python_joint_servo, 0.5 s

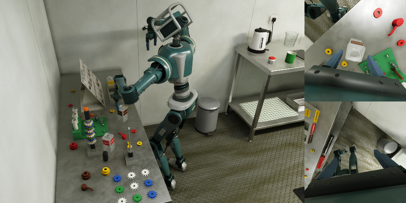R joints 128 59 -102 121 -63 98 -118, 345 -233 353, 0 0 -100, 0 -100 0, 110. L joints 109 94 -125 139 -103 81 42, 266 340 130, 0 0 -100, 7 100 0, 74. Torso joints 430. Base. Camera -648 1525 1157, 41 -72 -56, -87 -49 0
right.servo_j([2.230, 1.037, -1.775, 2.119, -1.097, 1.713, -2.060])
right.gripper.move(0.110)
left.servo_j([1.906, 1.643, -2.187, 2.422, -1.796, 1.405, 0.734])
left.gripper.move(0.074)
torso.move(0.430)
base.move(0.000, 0.000, 0.000)

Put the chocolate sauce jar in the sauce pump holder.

left.servo_j([1.809, 1.594, -2.255, 2.378, -1.904, 1.272, 0.765])
